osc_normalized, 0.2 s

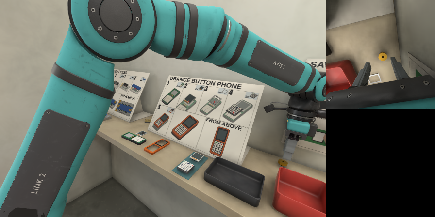R 515 -651 57, 0 0 -100, 93 -36 0, 52. Camera -39 -373 319, 92 28 -28, 30 -95 5

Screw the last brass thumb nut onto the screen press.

[-0.001, 0.004, -0.028, 0.000, 0.000, 0.000, 0.05]
